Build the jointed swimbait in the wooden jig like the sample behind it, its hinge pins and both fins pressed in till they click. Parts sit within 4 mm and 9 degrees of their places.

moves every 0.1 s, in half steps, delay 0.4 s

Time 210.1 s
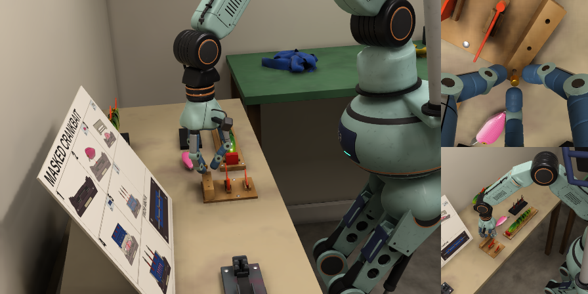C522 R485629537500600500400500491018t500483646i515509646m485508646e538509577

Rt500504500i496498500m504498500
Rt500504500i496497500m504498500
Rt500504500i496497500m504498500
Rt500504500i496497500m504498500
Rt500502499i497498498m503498498
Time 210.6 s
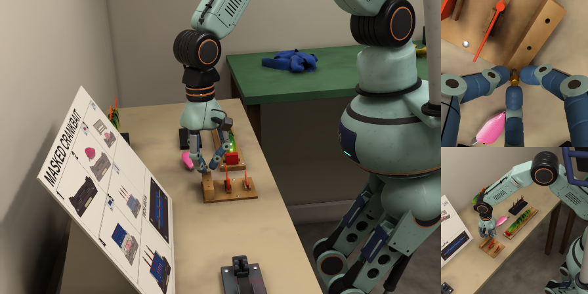C522 R485628537500600500400500491010t500487646i511507646m489506647e538509577

Rt500507496i491494494m510495494
Rt500512493i484491489m516491489
Rt500513492i483490488m517490488
R500488500
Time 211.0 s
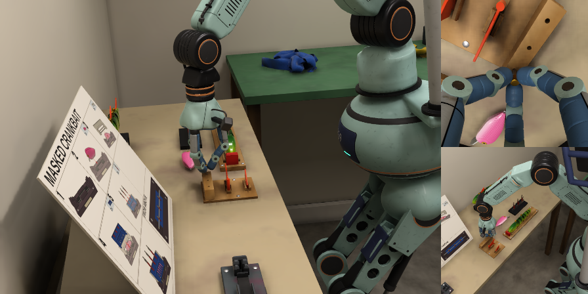C522 R485628537500600500400500491006t500489647i509506647m491505647e538509577

R500466500t500512493m516491489
R502450513
R503448540
R506462571
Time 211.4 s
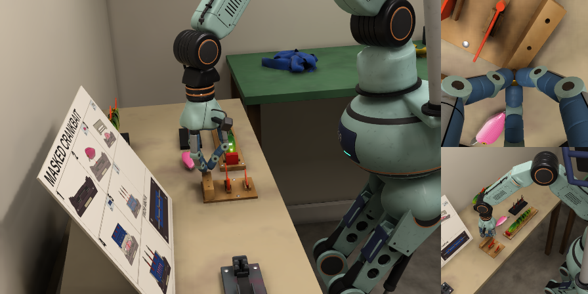C522 R484627537500600500400500491003t500490646i508505646m492504646e538508577

R507478599
R508488614
R510492619
R510494616
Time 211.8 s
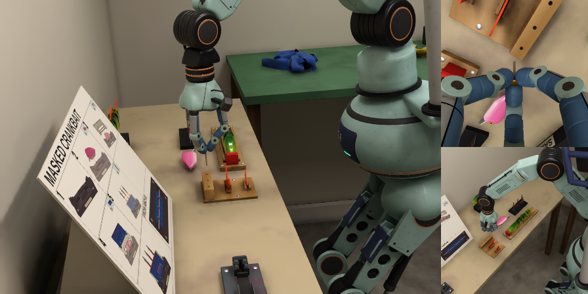C522 R485618545500600500400500491003t500490646i508505646m492504646e543501584

R508494617
R507492616
R508492614
R509494596
